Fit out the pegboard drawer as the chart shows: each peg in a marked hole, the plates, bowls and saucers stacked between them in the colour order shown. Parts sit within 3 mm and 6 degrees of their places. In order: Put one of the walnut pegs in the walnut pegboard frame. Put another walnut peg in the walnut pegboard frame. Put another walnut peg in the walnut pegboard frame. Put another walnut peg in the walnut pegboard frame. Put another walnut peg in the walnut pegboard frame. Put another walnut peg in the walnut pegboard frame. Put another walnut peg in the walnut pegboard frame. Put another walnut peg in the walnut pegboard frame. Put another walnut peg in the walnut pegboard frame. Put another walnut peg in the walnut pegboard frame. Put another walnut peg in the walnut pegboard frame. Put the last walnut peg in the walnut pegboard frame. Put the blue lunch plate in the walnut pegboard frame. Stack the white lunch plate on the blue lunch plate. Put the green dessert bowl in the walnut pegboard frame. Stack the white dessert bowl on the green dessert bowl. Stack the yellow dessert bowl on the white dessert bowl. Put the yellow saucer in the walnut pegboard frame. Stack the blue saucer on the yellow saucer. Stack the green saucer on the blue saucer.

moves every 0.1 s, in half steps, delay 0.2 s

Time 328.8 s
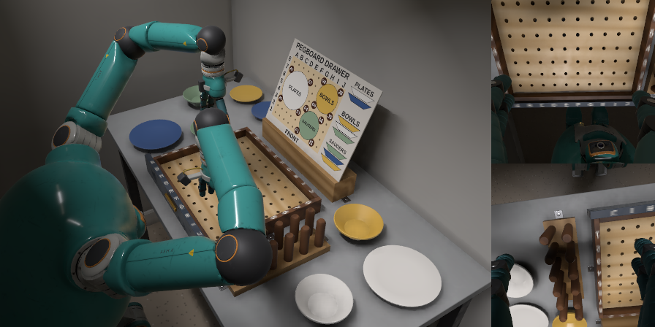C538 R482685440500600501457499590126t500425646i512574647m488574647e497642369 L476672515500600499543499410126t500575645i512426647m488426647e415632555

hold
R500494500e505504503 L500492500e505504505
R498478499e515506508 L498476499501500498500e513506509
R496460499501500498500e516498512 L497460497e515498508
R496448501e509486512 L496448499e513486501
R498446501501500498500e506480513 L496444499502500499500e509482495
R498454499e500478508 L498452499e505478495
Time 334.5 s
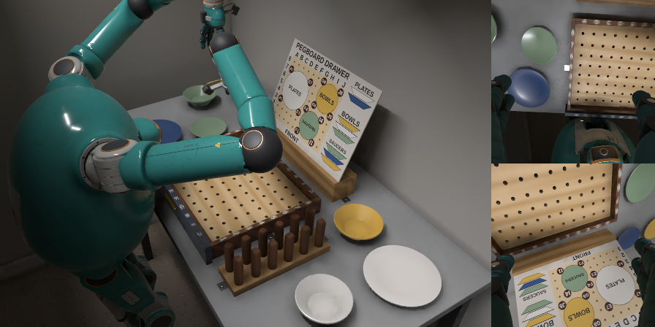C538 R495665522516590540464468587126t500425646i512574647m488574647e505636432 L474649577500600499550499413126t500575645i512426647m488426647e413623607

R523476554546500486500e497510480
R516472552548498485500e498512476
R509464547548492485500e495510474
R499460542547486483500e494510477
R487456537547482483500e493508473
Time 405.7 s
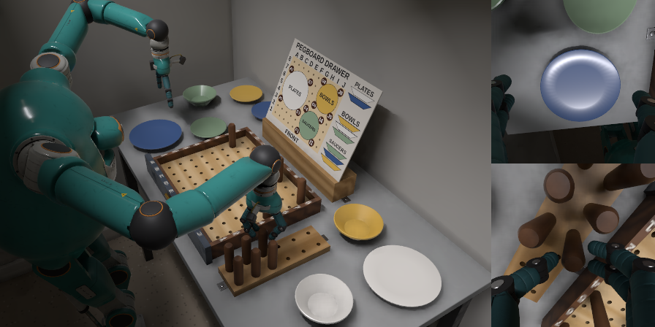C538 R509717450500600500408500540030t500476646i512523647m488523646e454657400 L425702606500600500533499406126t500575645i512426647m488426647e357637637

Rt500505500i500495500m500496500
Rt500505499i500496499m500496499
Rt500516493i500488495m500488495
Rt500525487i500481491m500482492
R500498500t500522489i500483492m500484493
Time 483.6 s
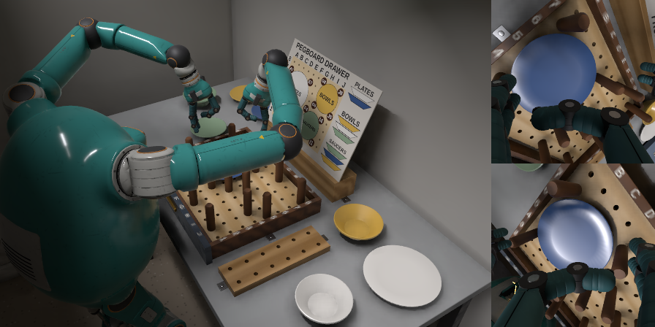C538 R499698551460591508590541483028t500524610i512569649m488570648e520664477 L473699554540591492590459483028t500476607i512430649m488432649e377637584

Rt500500499 B504465467
Rt500500501 Lt500500503 B504463465
B504462464
Rt500500499 B505461463
Lt500500499 B505461463
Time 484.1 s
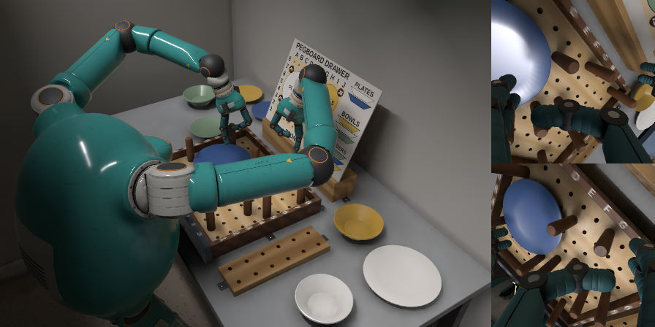C538 R524698528461591513587541473028t500524609i512569649m488570648e536664453 L499699535539591487587459472028t500476610i512430649m488432649e406637576

Rt500500499 Lt500501499 B505461463
Rt500500501 B504461463
Lt500500499 B504461463
Rt500500499 Lt500500498 B504462463
Lt500499498 B505462464
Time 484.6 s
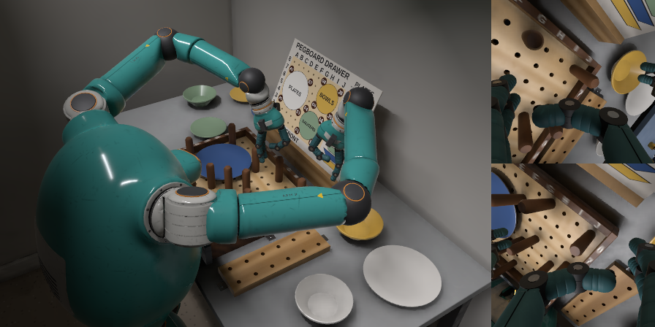C538 R549698499463591518582541461028t500524609i512569649m488570648e551664422 L525699509537591482582459461029t500477610i512430649m488432649e439637563

Rt500500499 Lt500500499 B505464466
Rt500500501 Lt500499502 B504465467
Lt500500503 B504467469
Rt500499499 B504470471
Rt500499499 Lt500500499 B503473474
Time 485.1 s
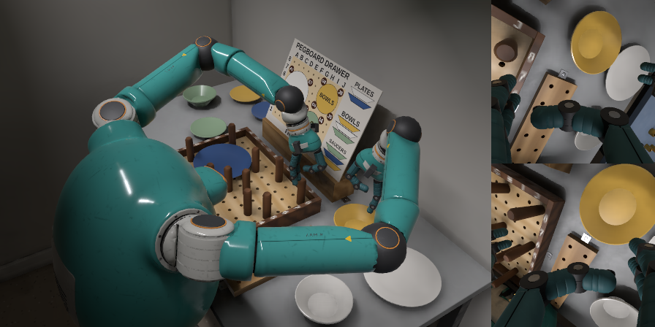C538 R569698468466591523577541450028t500525609i512569649m488570648e560664392 L547699481534591477576459450028t500476609i512430649m488432649e469637546

Rt500500499 B503475476
Rt500500501 B503477479
Rt500501502 Lt500500499 B503480481
Rt500500503 Lt500500499 B502484484
Lt500501500 B502487488
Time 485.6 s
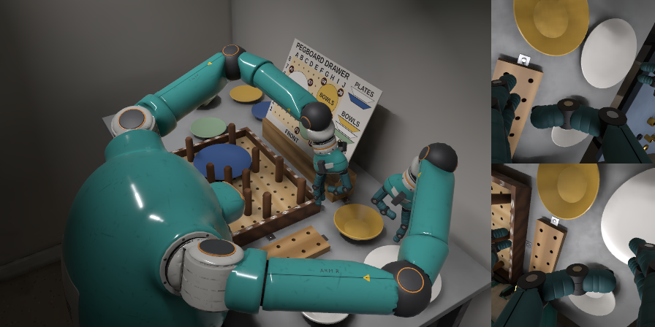C538 R580698445468591526572541444028t500524608i512569649m488570648e565664369 L559699460532591474571459443028t500476609i512430649m488432649e488637532

Lt500502500 B501490491
Rt500500501 B501494494
Rt500500501 Lt500501499
Lt500500498
Rt500500498
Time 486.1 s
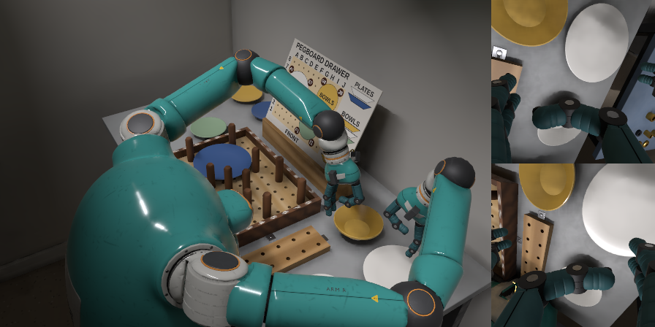C538 R584698436469591527570541441028t500524611i512569649m488570648e566664359 L563699451531591473569459441029t500477608i512430649m488432649e497637524

Rt500500498 Lt500499499
Lt500499501
Lt500499502
Rt500500501 Lt500499503
hold
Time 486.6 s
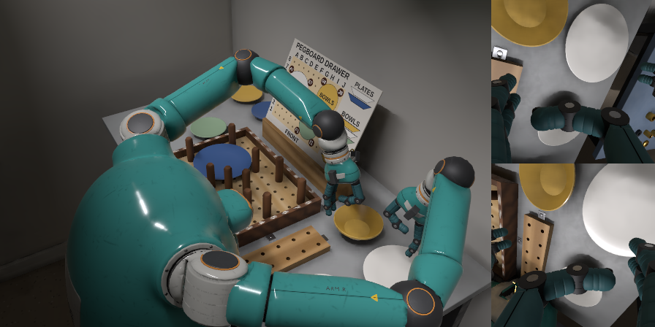C538 R584698436469591527570541441028t500524610i512569649m488570648e566664359 L563699452531591473569459441028t500476607i512430649m488432649e497637524

Rt500500499
Lt500500501
Rt500500499
R504502499t500500501 L504502499t500500499
R511506495 L511506495
R520512490t500500499 L520512490
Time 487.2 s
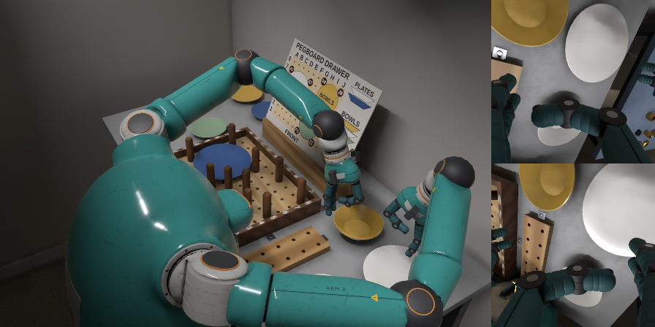C538 R584698436469591527570541441028t500524609i512569649m488570648e566664359 L563699452531591473569459441028t500476610i512430649m488432649e497637524

R532516487 L530516488t500500499
R543520484t500500499 L543522482t500500499
R553526480t500500501 L552526478t500501500
R556530479 L556530477
R554532477t500500499 L554532477t500501500
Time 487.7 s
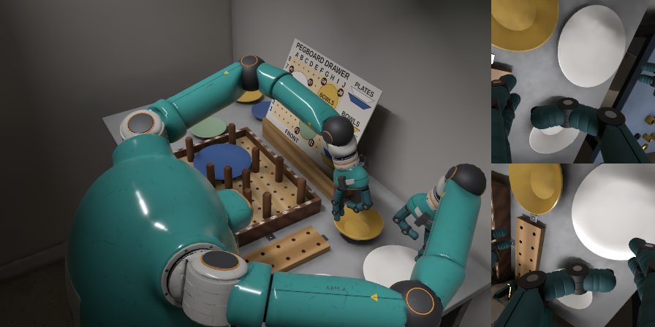C538 R591702433469591527570541441028t500524609i512569649m488570648e566665360 L570702449531591473569459441028t500476608i512430649m488432649e502640520

R545532482 L544534480t500501499
R536534486500498500500t500500499 L535532484
R523532492t500500501 L523530492t500500498
R511528495t500500502 L512528497t500499499
R504520499t500500499 L504522499500498500500t500499501
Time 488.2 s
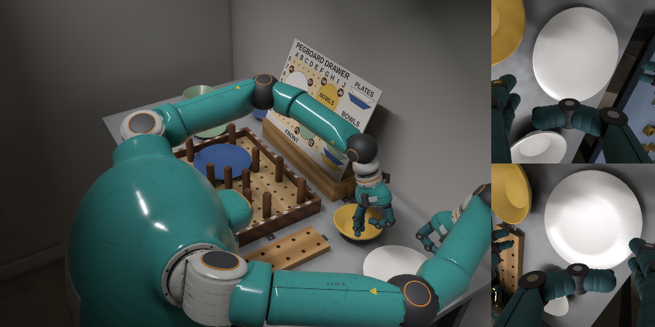C538 R603710428469591527570541441028t500525608i512569649m488570648e566666364 L583711443531591473569459441029t500477608i512430649m488432649e509648509

R502512499 L502512499t500499502
Rt500500499 Lt500499503
R500504500t500500501 L500502500
Rt500500502
Rt500500499 Lt500500502
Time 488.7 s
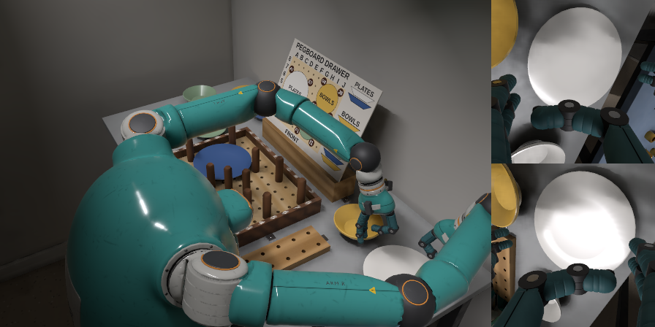C538 R605715427469591527570541442028t500525608i512569649m488570648e566668365 L585715443531591473570459441028t500476609i512430649m488432649e510651507

L500500500t500500501
R503506497t500500499 L502506499t500501499
R507516496t500500501 L506516498t500501500
R512534493t500500502 L509532495t500501500
R516546491t500499499 L511546495502500499500t500501499
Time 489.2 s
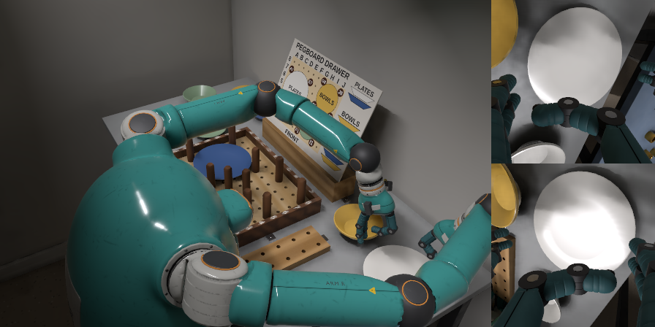C538 R605716427469591527570541442028t500525608i512569649m488570648e566668365 L585716443531591473570459442028t500476611i512430649m488432649e510651507

R511548493t500499499 L510550497t500500498
R504542499t500500499 L503544497
R500536500t500500501 L500536500t500499498
R498530501t500501502 L498528501t500499500
R500520500t500500503 L500520500t500499501
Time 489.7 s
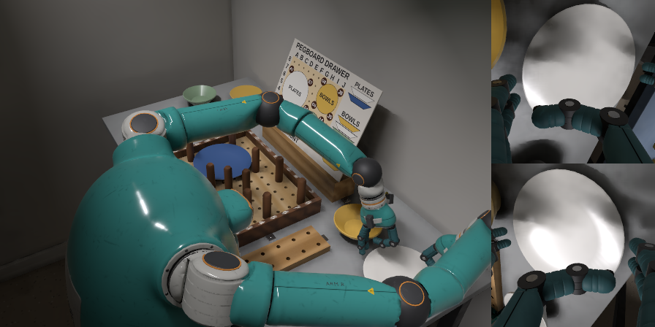C538 R608726426469591527570541442028t500524608i512569649m488570648e565673368 L587727442531591474570459441028t500476609i512430649m488432649e512658504

R502512499 L500514500t500500503
R500506500t500500501
Rt500500501 Lt500500499
R500500500 Lt500500499
hold
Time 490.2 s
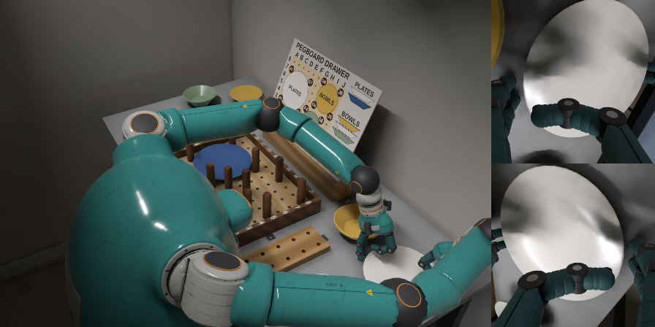C538 R608731426469591526570541442028t500524611i512569649m488570648e565675368 L587732442531591474570459441028t500476611i512430649m488432649e512660503

Rt500500498 Lt500501499
R497500503t500500498 L506500498t500502500
R493500504 L509498495
R489500507 L512498491t500501500
R488500509t500500501 L511498489t500500499
